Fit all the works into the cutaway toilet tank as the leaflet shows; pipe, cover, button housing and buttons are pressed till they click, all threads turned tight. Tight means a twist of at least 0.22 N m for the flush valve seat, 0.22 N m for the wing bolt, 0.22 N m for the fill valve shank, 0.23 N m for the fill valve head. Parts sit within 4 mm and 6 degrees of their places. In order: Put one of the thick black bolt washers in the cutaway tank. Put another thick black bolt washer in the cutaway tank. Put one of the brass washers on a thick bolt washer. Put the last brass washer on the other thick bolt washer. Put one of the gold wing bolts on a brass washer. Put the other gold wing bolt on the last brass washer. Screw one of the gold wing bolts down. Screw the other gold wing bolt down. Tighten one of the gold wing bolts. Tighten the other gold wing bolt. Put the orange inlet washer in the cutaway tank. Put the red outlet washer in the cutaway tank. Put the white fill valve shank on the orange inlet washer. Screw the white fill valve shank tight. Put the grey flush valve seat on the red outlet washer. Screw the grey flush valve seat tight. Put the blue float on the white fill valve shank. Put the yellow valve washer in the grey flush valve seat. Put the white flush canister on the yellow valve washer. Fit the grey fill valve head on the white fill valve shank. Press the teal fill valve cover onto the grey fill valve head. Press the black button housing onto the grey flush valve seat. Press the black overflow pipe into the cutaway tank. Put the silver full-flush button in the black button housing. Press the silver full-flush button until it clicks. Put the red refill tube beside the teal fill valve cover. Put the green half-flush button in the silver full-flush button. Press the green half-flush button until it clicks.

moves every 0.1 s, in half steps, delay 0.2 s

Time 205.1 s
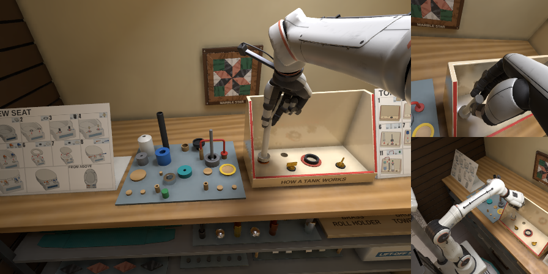C534 R545583398479597508569509572012t521550676i533582678m509586678r486559582l469558574e556523265

R496502496498592500500t501511497i499495498m500493497r500501499
R496502496498578498500t500503499i499498499m500498499r500499500l500500501
R498502498496550500500t500499500i500501500m500501500r500499501l500499501
R500502498496504500500t500499500i500501500m500501500r500499501
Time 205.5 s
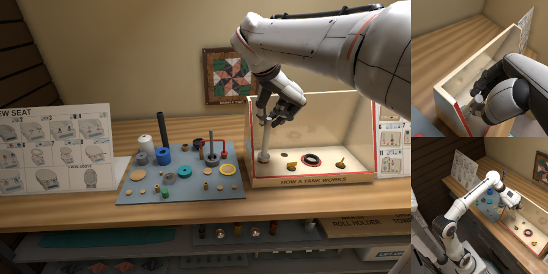C534 R545583398488597520598509516012t522550676i534582678m509586678r486560580l469559572e552523279

R504502498498460500500t500498500i500502500m500502500
R504502500498426502500t500498500i499502500m500502500
R504502502500408502500t500496500i499504500m500504500
R504500502502408502500m500502500
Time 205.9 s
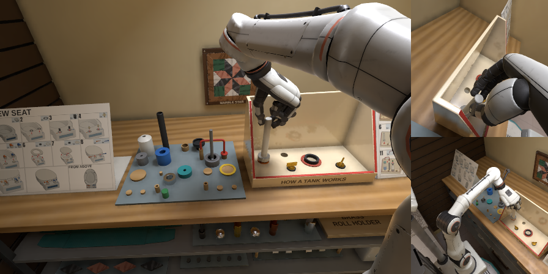C534 R545583398488598518597508521017t522548676i534585678m509588678r486559581l469558573e553522274

R504498500504416502500t500502500i500498500m500497499r500498511l501497510
R504498502504438502500t500505500i500495500m500494499r500498513l501497512
R504498502504460502500i500495500m500494500
R500500500504476500500t500504500m500501500l501500503
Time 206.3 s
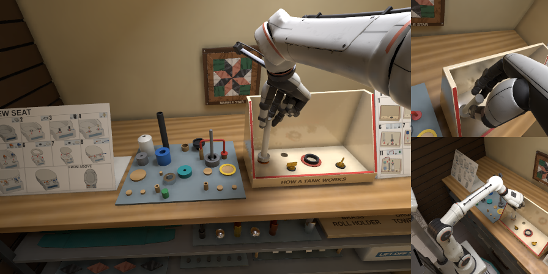C534 R545583398479598506566510575019t522546677i534586678m509589678r486557587l469556579e555523264

R500500500502488500500t500504499i500497499m500498499r500501500l501500500
R500502498502506502500t500511497i499494498m500495498r500501496l501501497
R500502498502526500500t501516494i498491496m499491496r500500496l501500496
R498502496500548500500i498492497r500500496l501501496
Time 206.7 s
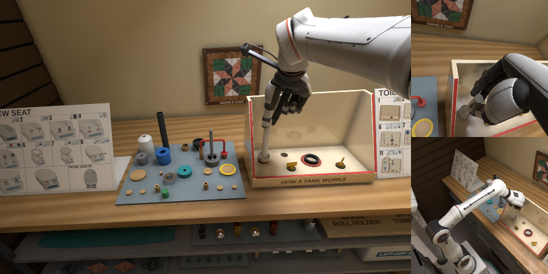C534 R545583398478598503554509584014t522549677i534583678m509587678r486557593l470555584e555523263

R498502498498566500500t502516495i498491497m499490496r500500496l501501496
R498500496498580500500r500500496
R498500496498592498500r499501496l500501497
R498500496498588498500t501508498i499496499m500495498r500500499l500500499
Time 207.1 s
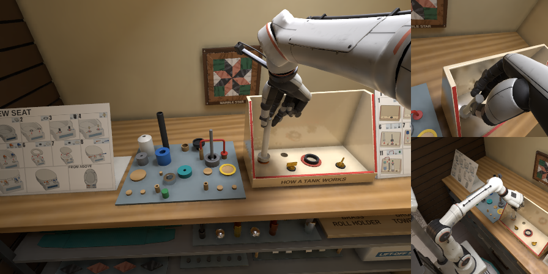C534 R545583398481597512582509556012t521551676i534582678m508586678r486557588l471557579e555522268

R496500496498572498500t499500500i500500499m500501500r500500502l500499502
Rt500499500i500501500l500500502
R502502498496486500500t500499500i500501500m500502500r500500502l501500502
R506502500498444502500t500498500i499501500m500502500
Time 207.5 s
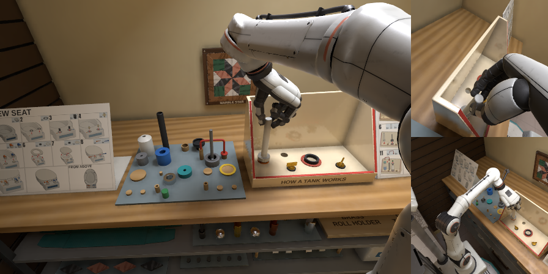C534 R545583398492597522600508502014t521550676i534584678m508587678r486557587l470556579e551523281

R506502500498416502500t500498500i499502500m500503500
R504502500500406502500t500498499i500502499
R504500502502410502500m500499499
R504498502504424502500t500504500i500496500m501496500r499500506l500499505
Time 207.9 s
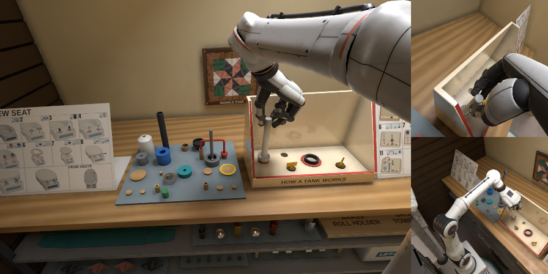C534 R545583398483598513589509544019t521548676i533586678m508590678r487557588l470557580e555522269

R504498502504446500500t500502501i500497501m501496500
R502500502504466500500t500502501i500497501m500496501
R500502500504482502500i500499500m500499500r500500501
R500502500502496502500t500507497i499497498m500497498r500500497l500500498
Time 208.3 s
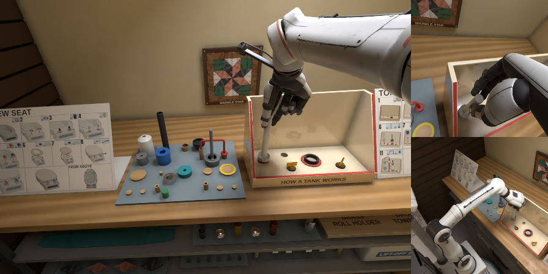C534 R545583398479598504558510581016t522548677i534585678m509587678r486557594l470556584e555523263

R500502498500514500500t501514495i499494497m500495497r500500496l501500496
R500502498500534500500t501510496i499495498r500500496
R498500496500554500500t501511497r500500496l501501496
R498500496500572500500t502512496i499495498m499493497r500500496l501501496
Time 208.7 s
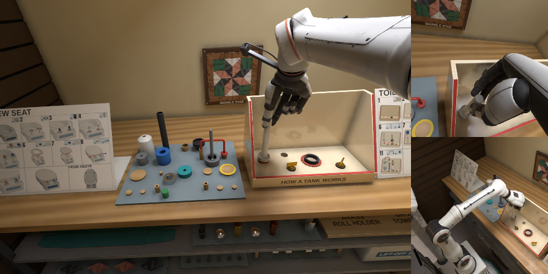C534 R545583398478598505560509579013t521550676i534583677m509587678r486557591l470556582e555523263

R498502496500586498500t502514496i499493498r500501496
R496502498498594498500t502511497i499495499m500494498l500500498
R496500498498582498500t500504499i499498500m500498500r500500501l500500501
R498500498496558500500t500499500i500501500m501501500r500500502
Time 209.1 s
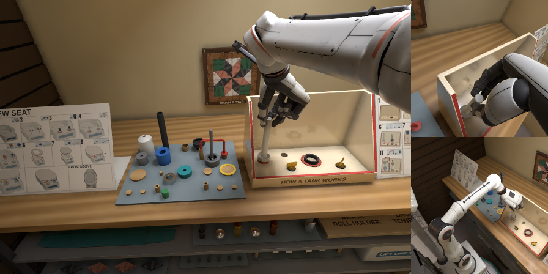C534 R545583398484597518593509535012t521551676i534583678m508586677r486557586l470557578e553522274

R500502498496514500500t500499500i500501500m500502500
R502502500498470500500t500498500i500502500m500502500r500500501
R506502500498432500500m500502500
R506502500498410502500
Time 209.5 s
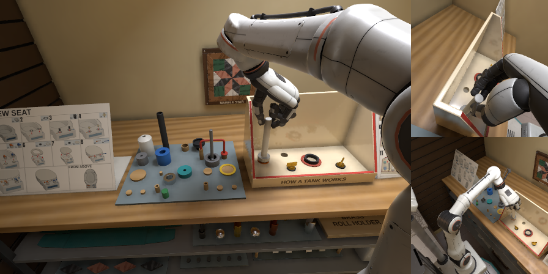C534 R545583398490597521599508507016t521549676i534585678m509588678r486557587l470557579e552523279

R506500501500408502500t500498500i500502500r500500501l500500501
R504500502504416502500t500498501i500499500r500500505l500499504
R502500502504432502500t500503501i500495500m500495500r500500506l500499506
R502498500504454502500
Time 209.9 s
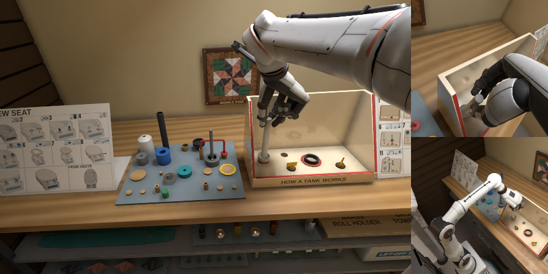C534 R545583398480598509577510563020t521547676i534587678m509590678r486557588l470557580e555522265

R502500500504474500500t501505500i500494500m500499500
R502500500502486500500t500502499i499499499m500499499
R500502500500502500500t500508497i499496498m500496498r500500498l501500498
R500502498500522500500t501513495i498493497m500492497r500500496l501500496
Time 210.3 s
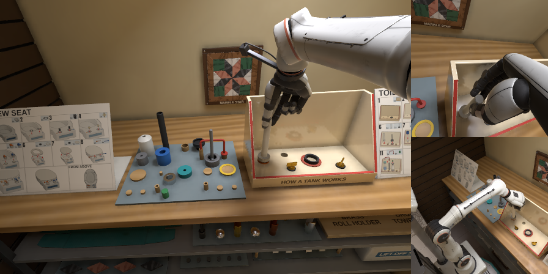C534 R545583398478598503554509584014t522549677i535582679m509588678r486557594l469556585e555523263

R500500496502544500500t501513496i499494498m500493498r500500496
R500500496502562500500t502513496i498493498r500500496l501501496
R498500496500578500500t502516496i498492498m499491497r500500496l501501496
R498502496498592500500t502516495r499500496
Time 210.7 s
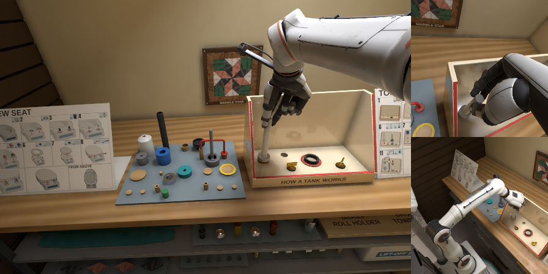C534 R545583398479597509571509570012t521551676i534582678m509587678r486557590l470556581e556523265

R496502496498590498500t501510497i499495498m499494498r500500499l500500499
R496502496496574498500t500501499i500499499m500499499r500500502l500500502
R498502498496542500500t500499500i500501500m501501500
R502502498496496500500t500498500i500501500m501502500r500500502
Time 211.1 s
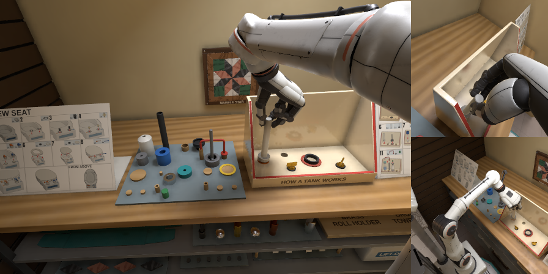C534 R545583398489597521599508513012t521551676i534583678m509587678r486557586l470557578e552523279

R504500498498452502500t500498500i500502500m500502500
R506502500498420502500t500497500i500502500m500503500
R506502500500408502500t500497500i500503500
R504500502502410502500m500500499
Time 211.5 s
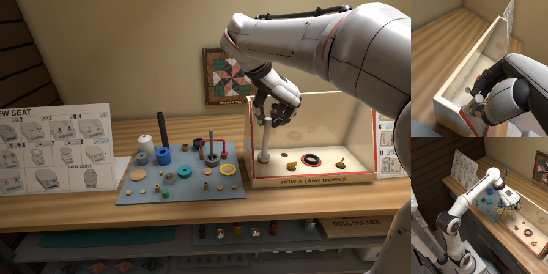C534 R545583398487598518597509524018t521548676i534585678m510590678r487557589l470557580e554522273

R504498502504420502500t500503500i499496500m499496500r499500505l500499505
R504500502504442502500t500505500i499494500m499495500
R502500502504464500500i500494499m500495500
R500500500504480500500t500499500i500499499m500495500
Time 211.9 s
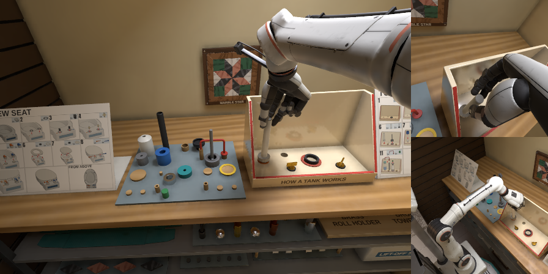C534 R545583398479598505564510576018t521548676i534585679m509589678r486557592l470556583e555523264

Rt500504499i499497499m500499499l501500499
R500502498502510502500t501511497i499494499m500496498r500501496l501500497
R500502498500528500500t501517494i498491497m500493496r500500496l501500496
R498502496500550500500t502515495r500500496l501501496
